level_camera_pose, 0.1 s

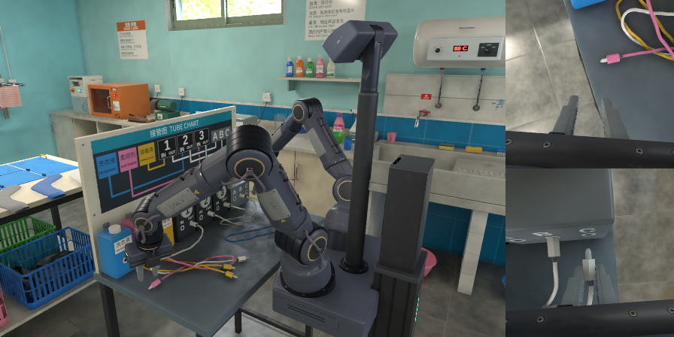R 9 621 1578, -28 94 17, 54 1 84, 15. L -296 575 848, -20 94 29, 83 0 56, 30. Base. Camera 691, 0 31 95, 100 1 0
R502655645472594517554501584015 L426644462480594529583500556030 B500500500

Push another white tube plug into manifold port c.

R503657645472594518554500584000
